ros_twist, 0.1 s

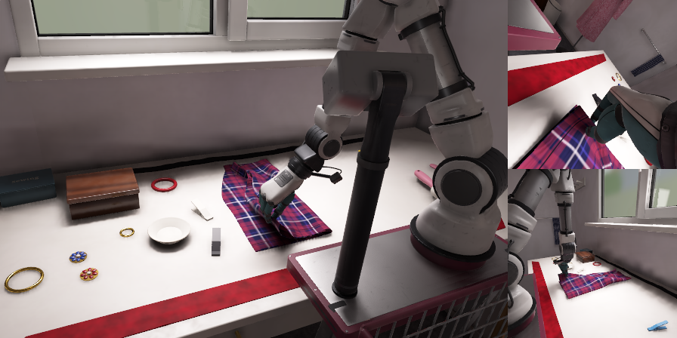R 548 206 66, 23 5 -97, -20 98 0, 0, tips 14 39 123, 16 55 125, 7 45 62, -11 43 56. Camera -200 615 652, 80 -38 -47, -40 -92 6

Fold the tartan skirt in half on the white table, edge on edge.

twist: {linear: {x: 0.000, y: 0.082, z: -0.064}, angular: {x: 0.06, y: -0.25, z: -0.13}}
gripper: {position: 0.000}
thumb: {thumb_x: 0.000, thumb_y: 0.000, thumb_z: 0.000}
index: {index_x: 0.000, index_y: 0.000, index_z: 0.000}
middle: {middle_x: 0.000, middle_y: 0.000, middle_z: 0.000}
ring: {ring_x: 0.000, ring_y: 0.000, ring_z: 0.000}
